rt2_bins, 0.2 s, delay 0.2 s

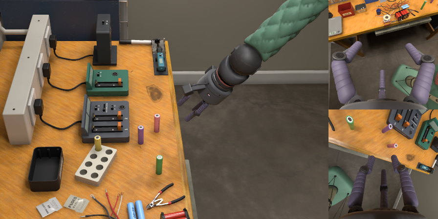R 282 -630 153, 18 -50 -85, 17 -83 53, 45. L 437 26 290, 45 -67 -59, -64 -70 31, 102. Camera 1063 -93 964, -59 -47 -65, -65 76 4

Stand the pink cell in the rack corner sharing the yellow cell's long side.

0 126 120 124 121 130 132 143 128 128 128 128 128 128 0
